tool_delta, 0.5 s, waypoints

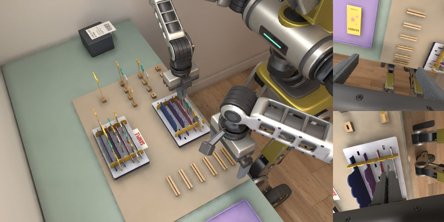R 6 829 685, 0 100 0, 88 0 47, 3. L 116 699 374, 0 100 0, -46 0 89, 110. Base. Camera 920, -4 80 60, 100 6 0

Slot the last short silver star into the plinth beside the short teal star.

R500500507500500500497 L500500500500500500500 B500500500
